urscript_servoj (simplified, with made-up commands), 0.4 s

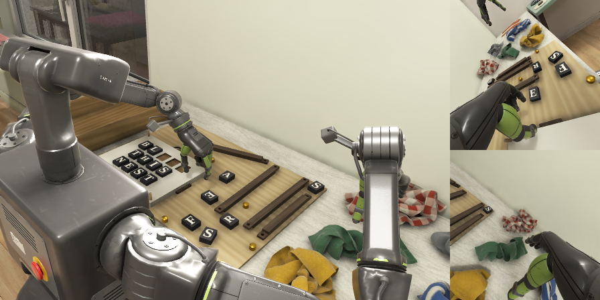R joints 77 69 -42 103 -105 93 -154, 481 -387 219, 0 0 -100, 100 0 0, 96, tips 15 -12 123, 21 106 124, 4 106 125, -13 107 122, -28 104 102. L joints 105 47 -107 105 115 -47 -29, 453 101 72, 0 0 -100, -21 98 0, 35, tips 15 -12 124, 15 -81 125, 6 -43 74, -9 -40 66, -21 -39 59. Torso joints 300. Base. Camera -211 -552 724, 66 54 -52, 66 -75 5
right: servoj([1.3380, 1.2128, -0.7335, 1.7929, -1.8391, 1.6236, -2.6916])
right: rq_move(0)
right: set_thumb([0.015, -0.012, 0.123])
right: set_index([0.021, 0.106, 0.124])
right: set_middle([0.004, 0.106, 0.125])
right: set_ring([-0.013, 0.107, 0.122])
right: set_little([-0.028, 0.104, 0.102])
left: servoj([1.8241, 0.8124, -1.8723, 1.8303, 2.0118, -0.8267, -0.5138])
left: rq_move(163)
left: set_thumb([0.015, -0.012, 0.124])
left: set_index([0.015, -0.081, 0.125])
left: set_middle([0.006, -0.043, 0.074])
left: set_ring([-0.009, -0.040, 0.066])
left: set_little([-0.021, -0.039, 0.059])
set_torso([0.300])
set_base([0.000, 0.000, 0.0000])

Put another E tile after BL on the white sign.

right: servoj([1.3390, 1.2128, -0.7331, 1.7934, -1.8385, 1.6248, -2.6912])
left: servoj([1.7545, 0.6237, -1.8115, 1.7064, 2.1219, -0.9061, -0.7573])
left: rq_move(162)
left: set_thumb([0.015, -0.013, 0.124])
left: set_ring([-0.009, -0.040, 0.067])
left: set_little([-0.022, -0.040, 0.059])
set_base([0.000, 0.000, 0.0001])
